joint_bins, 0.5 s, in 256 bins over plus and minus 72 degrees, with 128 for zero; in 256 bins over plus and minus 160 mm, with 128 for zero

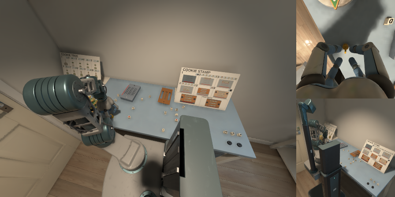R joints 15 49 -9 145 0 45 90, 317 -239 72, 0 0 -100, -90 -44 0, 37, tips 0 -29 157, 28 0 156, 0 27 157, -28 0 157. Torso joints 576. Base. Head -78 50. Camera -44 88 704, 13 -63 -77, -98 -21 0

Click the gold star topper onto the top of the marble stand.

120 139 140 127 128 117 130 52 128 133 126 122 128 126 128 120 125 136 128 125 128 128 128 128 128 128
